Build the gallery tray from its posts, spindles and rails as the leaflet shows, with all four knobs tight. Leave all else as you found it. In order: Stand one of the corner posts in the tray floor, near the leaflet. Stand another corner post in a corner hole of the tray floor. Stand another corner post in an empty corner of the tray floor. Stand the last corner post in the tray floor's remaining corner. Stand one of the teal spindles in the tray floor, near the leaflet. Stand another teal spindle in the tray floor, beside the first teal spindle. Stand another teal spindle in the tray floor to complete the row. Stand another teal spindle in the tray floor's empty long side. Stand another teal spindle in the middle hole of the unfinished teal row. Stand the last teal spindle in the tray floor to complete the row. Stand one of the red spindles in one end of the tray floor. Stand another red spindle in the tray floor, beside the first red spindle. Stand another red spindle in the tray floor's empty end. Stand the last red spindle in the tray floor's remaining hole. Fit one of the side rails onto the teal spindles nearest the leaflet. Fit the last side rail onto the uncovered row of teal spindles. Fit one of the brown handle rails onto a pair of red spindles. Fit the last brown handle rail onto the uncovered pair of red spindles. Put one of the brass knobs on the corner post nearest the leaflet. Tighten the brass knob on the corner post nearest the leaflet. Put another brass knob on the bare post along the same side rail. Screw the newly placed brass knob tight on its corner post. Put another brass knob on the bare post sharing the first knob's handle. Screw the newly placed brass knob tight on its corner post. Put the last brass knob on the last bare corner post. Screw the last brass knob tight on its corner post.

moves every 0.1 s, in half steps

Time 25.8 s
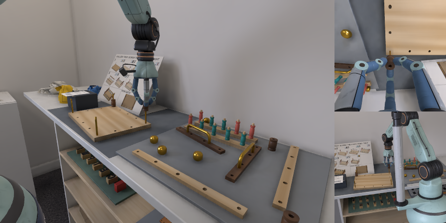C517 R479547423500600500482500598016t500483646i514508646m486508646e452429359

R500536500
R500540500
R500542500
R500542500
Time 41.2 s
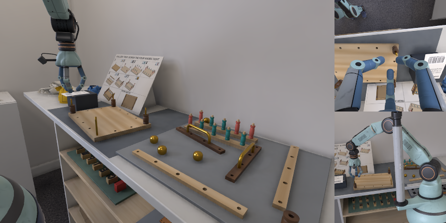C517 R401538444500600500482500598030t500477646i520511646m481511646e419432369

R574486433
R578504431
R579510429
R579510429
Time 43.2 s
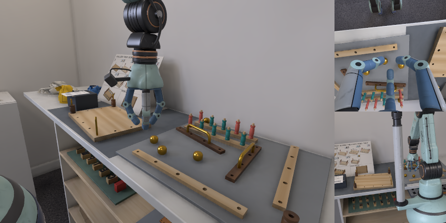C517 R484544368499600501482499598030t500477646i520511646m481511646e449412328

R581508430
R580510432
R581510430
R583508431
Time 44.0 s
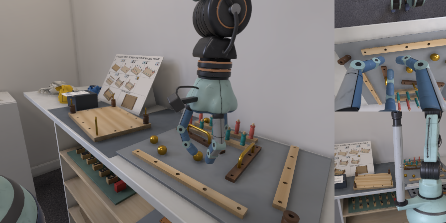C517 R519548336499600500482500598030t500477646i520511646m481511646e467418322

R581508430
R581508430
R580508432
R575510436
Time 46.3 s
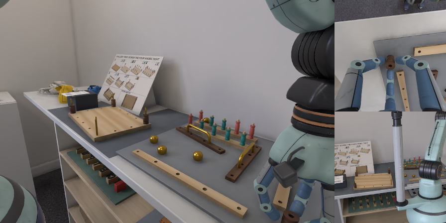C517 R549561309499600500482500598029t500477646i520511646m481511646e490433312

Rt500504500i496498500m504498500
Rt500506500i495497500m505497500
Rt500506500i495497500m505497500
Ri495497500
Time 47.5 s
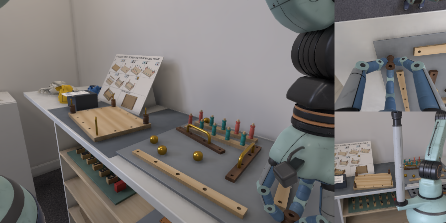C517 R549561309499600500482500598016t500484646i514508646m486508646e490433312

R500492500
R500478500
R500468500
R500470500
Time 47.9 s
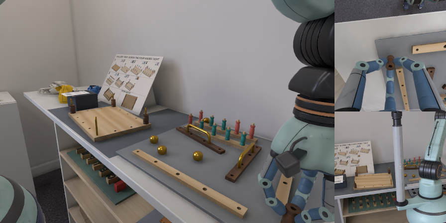C517 R549557309500600500482500598016t500484646i514509646m486508646e488431312

R500476500
R500488500
R500496500
hold
hold
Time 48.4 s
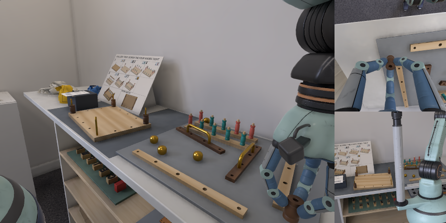C517 R549554309499600500482500598016t500484646i514509646m486508646e486429312

R482490515
R462480531
R438480547
R421486559i488491493
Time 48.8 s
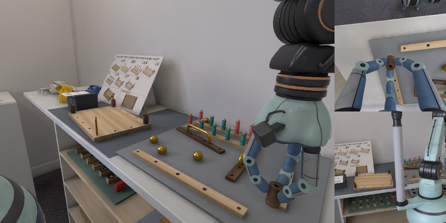C517 R544551314500600500482500598016t500484646i514508646m486508646e480425315

R415490565
R414490567
R412488566
R413488564
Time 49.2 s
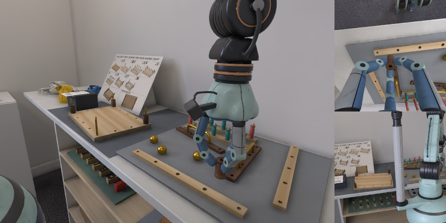C517 R523548330500600499482501598016t500484646i514508646m486508646e467418320

R412490566
R414490567
R414488567
R415488565
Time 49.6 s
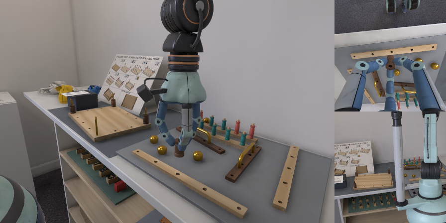C517 R504545345500600499482501598016t500484646i514508646m486508646e455413323

R414488567
R414488567
R414488567
R414488567
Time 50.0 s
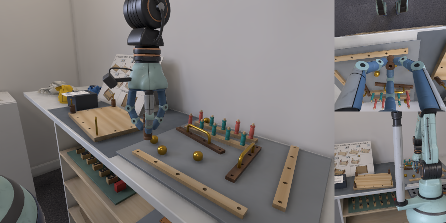C517 R485543359501600498482502598016t500484646i514508646m486508646e445410324

R414488567
R416488568
R415488570
R413488568
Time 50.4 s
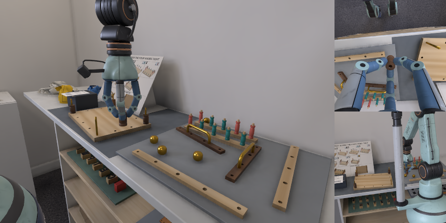C517 R469540372501600498482502598016t500484646i514508646m486508646e440409325

R413488568i487493493
R415490565
R423494560
R437500553
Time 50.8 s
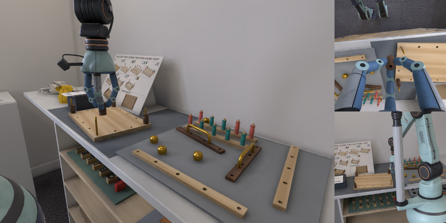C517 R449538388501600498482502598016t500484646i514508646m486508646e437410330

R459510536
R480518518
R493512507
R498504503
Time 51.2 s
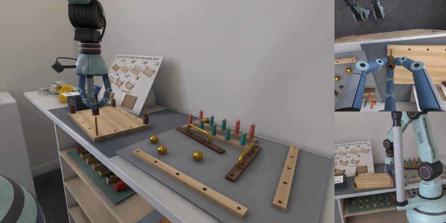C517 R443540393500600499482501598016t500484646i514508646m486508646e436412335

R499500502502500501500
R500500500
hold
hold
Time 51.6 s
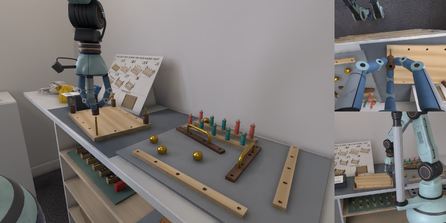C517 R443540393500600499482501598016t500484646i514508646m486508646e436412335

R500508500
R500514500
R500516500
R500518500
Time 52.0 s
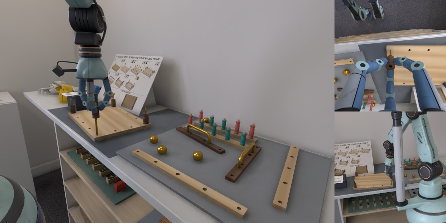C517 R443543393500600499482501598016t500484646i514508646m486508646e437413337

R500524500
R500530500
R500536500
R500538500
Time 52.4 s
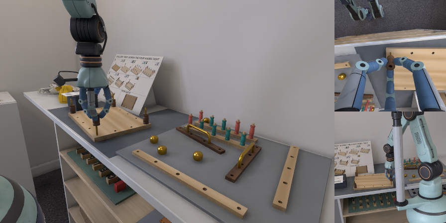C517 R443551393500600499482501598016t500484646i514508646m486508646e438415342

R500540500
R500540500
R500532500
R500522500
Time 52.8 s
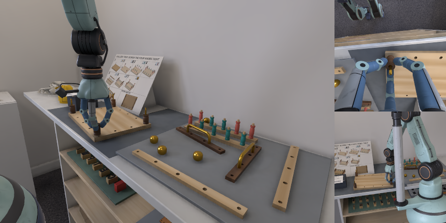C517 R442558393500600499482501598016t500484646i514508646m486508646e439419349

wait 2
Rt500507496i491495495m510495495
Rt500503499i497498499m504498499
Rt500499500i501500500m499500500
Rt500497500i503502500m497502500
Rt500497500
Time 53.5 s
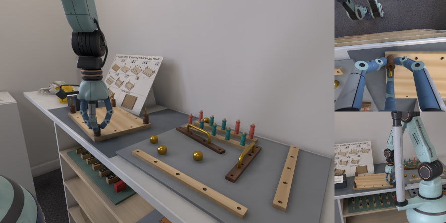C517 R442559393500600499482501598020t500483646i516509646m484509646e439419350

hold
R500496500t500498500
R500476500m499500500
R503452499t500498500i501500500
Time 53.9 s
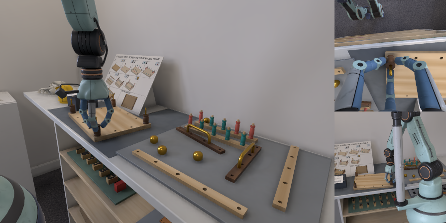C517 R442557393500600499482501598024t500480646i517510646m483510646e439418348

R517432496m499501501
R532426494
R561450493i501501501
R586484497
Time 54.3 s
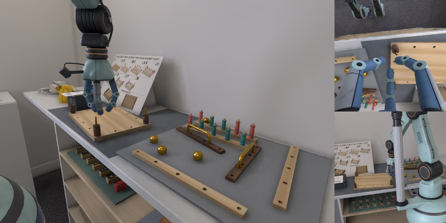C517 R448544392500600500482500598026t500479646i518510646m482511647e439413337

R599502507
R600506513
R599508519
R598508523
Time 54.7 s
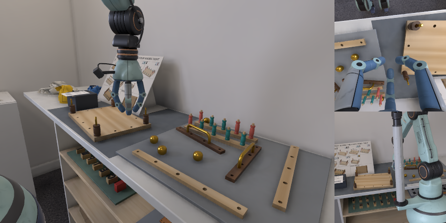C517 R472544394499600499482500598027t500479646i519511647m482511647e447416340

R599508526
R600508524
R597506525
R599506526
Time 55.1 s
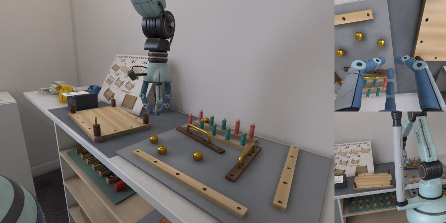C517 R493545399499600499482500598027t500479646i519511647m482511647e457423346

R599506526
R597506525
R597506525
R596508524
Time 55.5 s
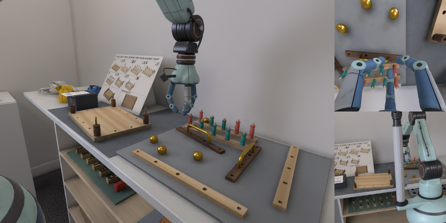C517 R515547404499600499482501598027t500479646i519511647m482511647e468432352

R582510520
R567514518
R542520512
R519522507
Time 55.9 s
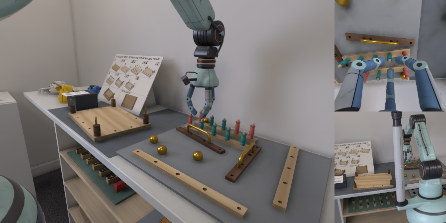C517 R529550408499600499482501598027t500479646i519511647m482511647e476442355

R506512501
hold
hold
hold
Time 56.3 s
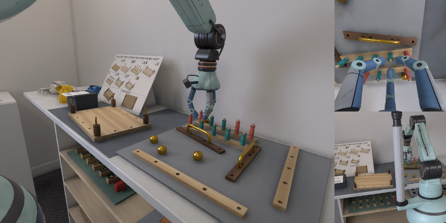C517 R530552408499600500482500598027t500479646i519511647m482511647e477443356

hold
R500520500
R500540500
R500542500
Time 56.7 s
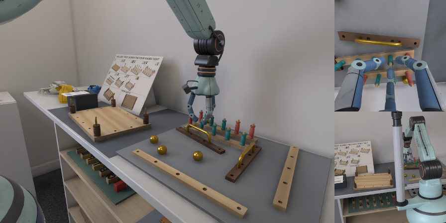C517 R530557408499600499482501598027t500479646i519511647m482511647e478445357

R500530500
R500516500
R500506500
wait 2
Rt500504501i495497500m505497500
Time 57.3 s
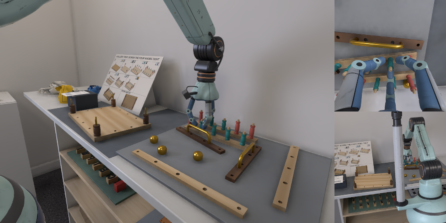C517 R530560408500600500482500598027t500479646i519511647m482511647e479447358

hold
Rt500504500i495497499m505497499
Rt500506500i495497500m505496500
Rt500506500i495497500m505497500
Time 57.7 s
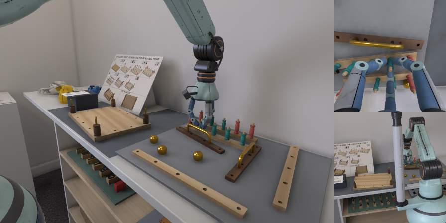C517 R530560408500600500482500598016t500483647i514508647m487508647e479447358

Rm504497500
Rt500501499i498499499m502499499
Rt500505497i493496496m507496496
Rt500509495i488493493m512493493
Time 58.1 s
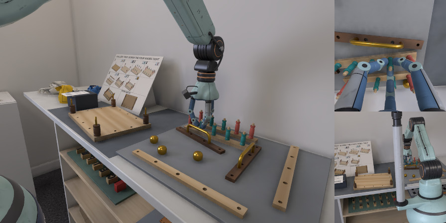C517 R530560408500600500482500598011t500486647i512507647m489507647e479447358

Rt500512494i485492491m515491491
Rm514492491
R500498500i486492492
R500488500t500510495
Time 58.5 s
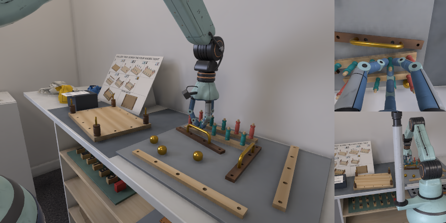C517 R530560408500600500482500598009t500487646i511506647m490506646e479447358

R500472500m513492492
R500466500
R500470500
R500480500
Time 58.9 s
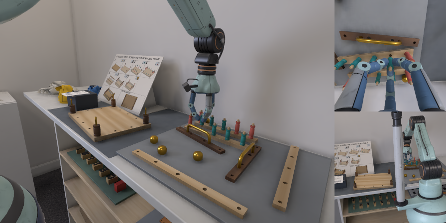C517 R530554408500600500482500598009t500487646i511506647m490506646e477444356

hold
hold
R500500500
hold
R497486501
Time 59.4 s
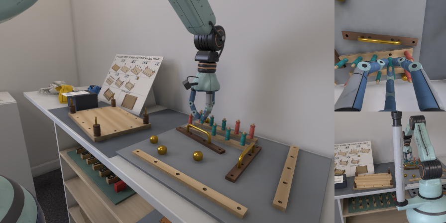C517 R530553408500600500482500598009t500487646i511506647m490506646e477443356

R492462502
R467452508
R434458516
R409476526
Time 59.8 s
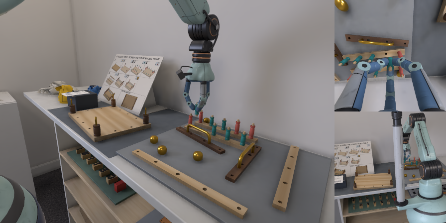C517 R523544410500600500482500598009t500487646i511506647m490506646e471437354

R400494532
R400508539
R405512547
R407512555
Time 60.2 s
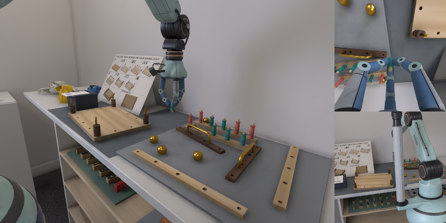C517 R504544417500600499482501598009t500487646i511506647m490506646e462433357

R409512559
R414512562
R415512565
R416512568
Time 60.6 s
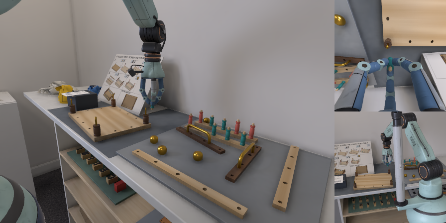C517 R485547431500600499482501598009t500487646i511506647m490506646e454436365

R417512569
R417512569
R417512569
R417512569
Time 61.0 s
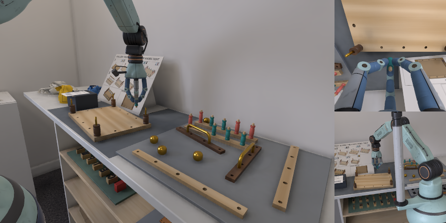C517 R464550448500600499482501598009t500487646i511506647m490506646e447443374

R419512570
R425514564
R434516558
R450520542i486493492m512491493
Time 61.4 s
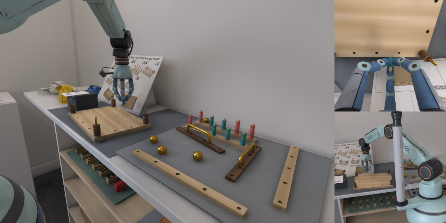C517 R449552460500600499482501598009t500487646i511506647m490506646e439453383

R472524523
R489520510
hold
hold
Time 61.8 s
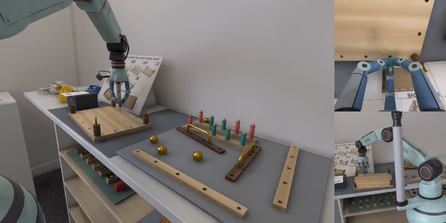C517 R444557465500600499482501598009t500487646i511506646m489506647e437457386

hold
hold
hold
R500506500
R500514500
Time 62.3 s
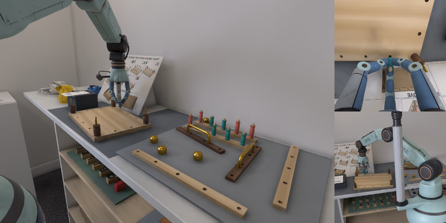C517 R444557465500600499482501598009t500487646i511506646m489506647e437457386

R500516500
R500512500
R500512500
R500512500
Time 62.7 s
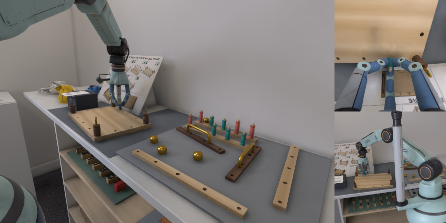C517 R444560465500600499482501598009t500487646i511506646m489506647e437459387

R500508500
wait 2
Rt500505497i493497496m507496496
R500500500t500499500i499500500m501500500
Rt500498500i502501500m498501500
Rt500496500i504502500m496502500
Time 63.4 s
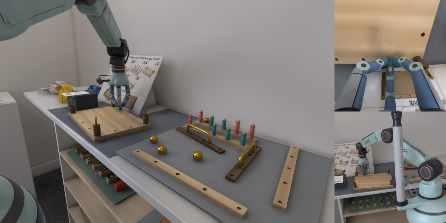C517 R444561465500600499482501598013t500485646i513507647m488507647e437459387

Rt500494500i506503500m493504500
Rt500494500i505503500m493504500
Rt500497500m496503500
hold
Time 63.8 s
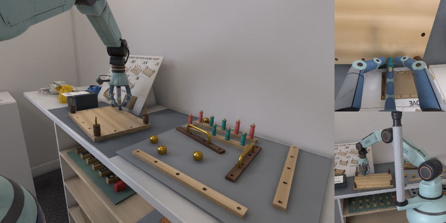C517 R444561465500600499482501598025t500479646i518510647m482510647e437459387

R500486500
R503462499
R516438493
R537424483
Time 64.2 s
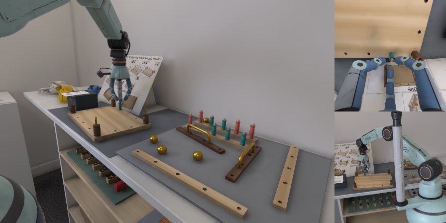C517 R446551464500600500482500598025t500479646i518510647m482511647e438455385

R560434471
R581460463
R594484459
R599496458
